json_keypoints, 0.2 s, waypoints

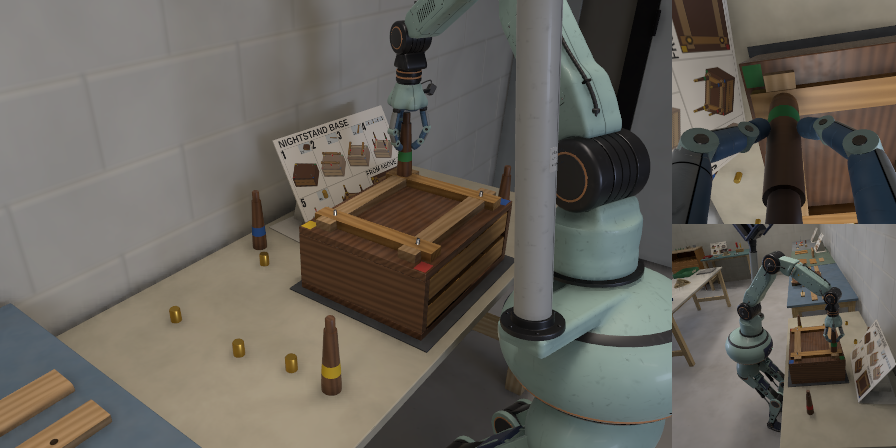R 512 -81 266, 0 0 -100, -94 35 0, 28, tips 0 -22 146, 19 11 147, -19 11 147. Base. Camera -499 819 752, 73 -50 -47, -57 -82 -1
{"arm": {"points": [512.5, -81.6, 385.6, 534.9, -89.8, 265.6, 489.8, -72.9, 265.6], "thumb": [0.0, -22.4, 146.3], "index": [19.0, 10.7, 147.4], "middle": [-19.3, 10.9, 146.9]}, "base": [0.0, 0.0, 0.000]}

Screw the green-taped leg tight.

{"arm": {"points": [512.5, -81.6, 385.1, 527.2, -88.8, 265.1, 497.6, -73.8, 265.1], "thumb": [0.0, -17.4, 145.4], "index": [13.5, 7.7, 144.4], "middle": [-14.3, 8.4, 144.9]}}
